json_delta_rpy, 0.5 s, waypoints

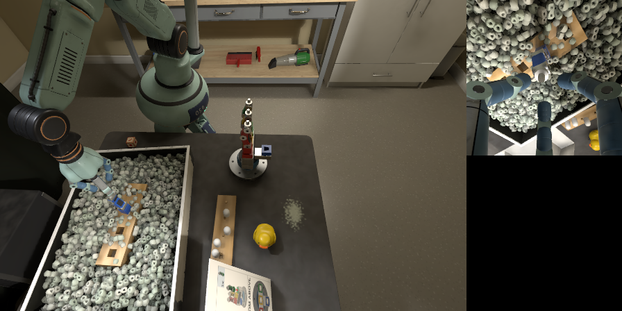R 130 -530 230, 0 0 -100, 65 76 0, 37, tips 0 -26 146, 23 14 146, -23 13 146. Base. Camera 640 -603 802, -34 49 -81, 86 51 -5

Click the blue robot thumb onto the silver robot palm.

{"arm": {"position": {"x": -1.2, "y": -3.5, "z": -41.5}, "rotation": {"roll": -0.3, "pitch": 0.1, "yaw": -4.4}, "index": {"index_x": 0.1, "index_y": 0.0, "index_z": 0.0}, "middle": {"middle_x": 0.1, "middle_y": -0.1, "middle_z": -0.1}}}
